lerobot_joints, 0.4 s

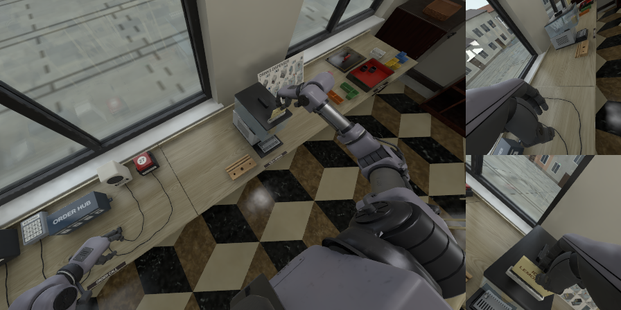R joints 4 56 101 54 -63 4, 502 -521 385, 0 0 -100, 100 9 0, 0, tips 15 38 124, 21 52 125, 5 51 125, -12 43 56, -28 40 51. L joints -19 59 117 70 -53 -28, 390 390 303, 0 1 -100, -71 71 0, 32, tips 15 -23 125, 23 -70 125, 5 -70 125, -11 -40 66, -27 -38 60. Torso joints 668. Base. Camera 208 -33 997, 32 -22 -92, -57 -82 0
{"right_j1.pos": 3.9, "right_j2.pos": 55.9, "right_j3.pos": 100.9, "right_j4.pos": 54.5, "right_j5.pos": -63.1, "right_j6.pos": 4.2, "right_grip.pos": 0, "right_thumb_x.pos": 15.1, "right_thumb_y.pos": 37.9, "right_thumb_z.pos": 123.9, "right_index_x.pos": 20.9, "right_index_y.pos": 52.4, "right_index_z.pos": 125.0, "right_middle_x.pos": 5.0, "right_middle_y.pos": 51.1, "right_middle_z.pos": 125.1, "right_ring_x.pos": -11.8, "right_ring_y.pos": 43.0, "right_ring_z.pos": 55.7, "right_little_x.pos": -27.8, "right_little_y.pos": 40.4, "right_little_z.pos": 50.9, "left_j1.pos": -18.5, "left_j2.pos": 58.5, "left_j3.pos": 117.4, "left_j4.pos": 70.0, "left_j5.pos": -53.1, "left_j6.pos": -27.7, "left_grip.pos": 34, "left_thumb_x.pos": 14.7, "left_thumb_y.pos": -23.1, "left_thumb_z.pos": 124.6, "left_index_x.pos": 22.6, "left_index_y.pos": -70.1, "left_index_z.pos": 125.0, "left_middle_x.pos": 5.0, "left_middle_y.pos": -70.4, "left_middle_z.pos": 125.2, "left_ring_x.pos": -11.3, "left_ring_y.pos": -40.4, "left_ring_z.pos": 65.6, "left_little_x.pos": -27.1, "left_little_y.pos": -37.8, "left_little_z.pos": 59.7, "t1.pos": 668.1, "forward.pos": 0.0, "left.pos": 0.0, "turn_left.pos": 0.0}

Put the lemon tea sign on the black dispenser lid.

{"right_j1.pos": 2.8, "right_j2.pos": 55.9, "right_j3.pos": 100.6, "right_j4.pos": 54.6, "right_j5.pos": -60.5, "right_j6.pos": 3.3, "right_grip.pos": 0, "right_thumb_x.pos": 17.1, "right_thumb_y.pos": 53.0, "right_thumb_z.pos": 118.6, "right_index_x.pos": 19.9, "right_index_y.pos": 43.9, "right_index_z.pos": 121.9, "right_middle_x.pos": 5.0, "right_middle_y.pos": 45.0, "right_middle_z.pos": 122.0, "right_ring_x.pos": -11.7, "right_ring_y.pos": 43.1, "right_ring_z.pos": 55.7, "right_little_x.pos": -27.6, "right_little_y.pos": 40.5, "right_little_z.pos": 50.9, "left_j1.pos": -18.5, "left_j2.pos": 58.5, "left_j3.pos": 117.4, "left_j4.pos": 70.0, "left_j5.pos": -53.1, "left_j6.pos": -27.7, "left_grip.pos": 34, "left_thumb_x.pos": 14.6, "left_thumb_y.pos": -22.8, "left_thumb_z.pos": 124.6, "left_index_x.pos": 22.5, "left_index_y.pos": -70.2, "left_index_z.pos": 124.9, "left_middle_x.pos": 5.0, "left_middle_y.pos": -70.1, "left_middle_z.pos": 125.2, "left_ring_x.pos": -11.5, "left_ring_y.pos": -40.6, "left_ring_z.pos": 65.5, "left_little_x.pos": -27.4, "left_little_y.pos": -38.0, "left_little_z.pos": 59.5, "t1.pos": 668.1, "forward.pos": 0.0, "left.pos": 0.0, "turn_left.pos": 0.0}
